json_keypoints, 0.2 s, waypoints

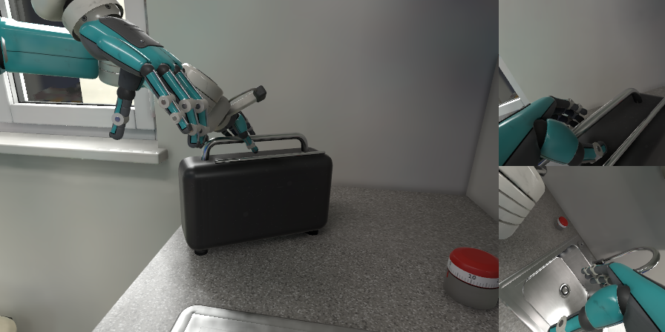R 387 32 244, 0 0 -100, 100 0 0, 63, tips 10 -8 81, 14 69 82, 3 70 83, -8 70 80, -19 69 68. L 420 286 181, 47 43 -77, 32 -90 -30, 35, tips 10 -8 82, 14 -54 83, 3 -50 83, -8 -51 80, -18 -51 72. Camera 515 -217 300, -18 94 -30, 98 19 1
{"right": {"points": [386.9, 32.3, 363.5, 344.9, 32.2, 243.6, 428.3, 32.0, 243.4], "thumb": [9.8, -7.6, 81.3], "index": [13.9, 69.4, 82.1], "middle": [2.6, 69.8, 82.7], "ring": [-8.3, 70.1, 80.3], "little": [-18.6, 68.6, 67.6]}, "left": {"points": [364.0, 235.4, 274.0, 429.2, 261.9, 173.1, 411.7, 311.0, 189.4], "thumb": [10.2, -7.5, 82.5], "index": [13.8, -54.1, 83.1], "middle": [2.8, -50.0, 82.8], "ring": [-8.2, -50.9, 80.3], "little": [-18.0, -51.1, 72.3]}}

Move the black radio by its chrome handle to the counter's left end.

{"right": {"points": [386.7, 32.1, 363.5, 344.9, 32.2, 243.6, 428.3, 32.0, 243.5]}, "left": {"points": [364.0, 235.5, 273.9, 428.1, 265.2, 174.1, 412.9, 307.9, 188.2], "thumb": [10.2, -11.0, 82.5], "index": [13.8, -49.5, 83.1], "middle": [2.7, -45.0, 82.8], "ring": [-8.2, -45.8, 80.3], "little": [-18.0, -47.0, 72.2]}}
